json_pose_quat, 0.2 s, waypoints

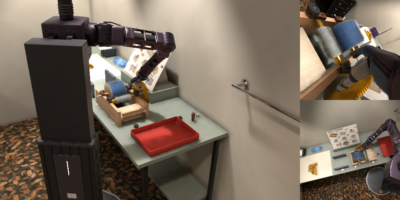R 405 -267 137, 14 -10 -99, 57 82 0, 81, tips 13 -11 103, 20 89 104, 5 90 106, -9 34 55, -18 32 50. Base. Camera -1276 -477 963, 88 7 -47, 8 -100 1
{"arm": {"position": [0.405, -0.267, 0.137], "rotation": [0.083, 0.298, 0.951, -0.024], "gripper": 0.081, "thumb": [0.013, -0.011, 0.103], "index": [0.020, 0.089, 0.104], "middle": [0.005, 0.090, 0.106], "ring": [-0.009, 0.034, 0.055], "little": [-0.018, 0.032, 0.050]}, "base": [0.000, 0.000, 0.000]}

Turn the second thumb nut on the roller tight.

{"arm": {"position": [0.406, -0.265, 0.150], "rotation": [0.103, 0.298, 0.949, 0.018], "little": [-0.017, 0.032, 0.049]}}
